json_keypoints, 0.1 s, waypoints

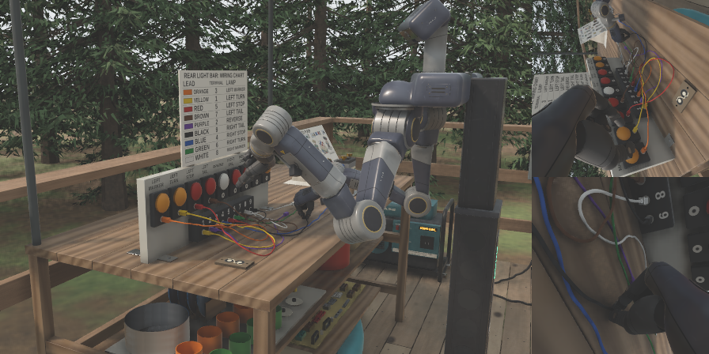R 509 -210 16, 14 -48 -87, 96 28 0, 0, tips 16 40 125, 17 51 125, 6 45 63, -10 43 56, -22 42 51. L 401 441 286, 71 0 -71, 1 100 0, 13, tips 15 -27 124, 15 -67 126, 6 -44 74, -10 -41 66, -21 -39 59. Base. Camera -224 1534 556, 45 -87 -20, -89 -46 0
{"right": {"points": [492.2, -152.8, 119.9, 499.0, -212.9, 15.8, 518.2, -207.3, 15.7], "thumb": [15.6, 40.0, 125.1], "index": [16.7, 51.0, 125.5], "middle": [6.3, 44.9, 62.8], "ring": [-10.2, 43.4, 55.7], "little": [-21.7, 41.7, 50.5]}, "left": {"points": [316.7, 441.3, 371.0, 401.6, 457.4, 286.1, 401.4, 424.5, 286.1], "thumb": [15.3, -27.4, 124.5], "index": [14.9, -66.9, 125.8], "middle": [6.2, -43.6, 74.2], "ring": [-9.7, -40.7, 65.6], "little": [-21.5, -38.8, 59.4]}, "base": [0.0, 0.0, 0.000]}

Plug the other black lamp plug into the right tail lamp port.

{"right": {"points": [493.1, -154.1, 120.4, 499.9, -214.2, 16.3, 519.1, -208.6, 16.3], "thumb": [16.0, 57.0, 119.0], "index": [19.2, 36.3, 119.9], "middle": [6.3, 44.9, 62.7], "ring": [-10.3, 43.7, 55.5], "little": [-21.0, 40.9, 51.2]}, "left": {"points": [316.4, 439.8, 370.8, 401.5, 457.5, 286.4, 401.5, 423.9, 286.0], "thumb": [14.9, -27.0, 124.0], "index": [14.6, -66.8, 125.8], "middle": [6.1, -43.7, 74.2], "ring": [-9.7, -40.6, 65.0], "little": [-20.8, -38.2, 58.5]}}
